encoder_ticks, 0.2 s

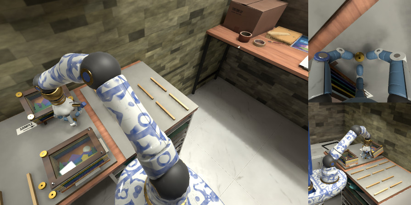R joints 0 44 26 83 -22 58 -82, 576 156 29, 0 0 -100, -40 92 0, 35, tips 0 -26 132, 22 13 132, -22 13 133. Torso joints 543. Base. Camera 0 103 663, 50 -40 -77, -63 -78 0
2047,2551,2347,2987,1802,2710,1112,35,0,-26,132,22,13,132,-22,13,133,543,0,0,2048

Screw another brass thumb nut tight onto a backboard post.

2045,2559,2343,2992,1799,2697,1115,35,0,-25,132,22,13,132,-22,14,133,543,0,0,2048
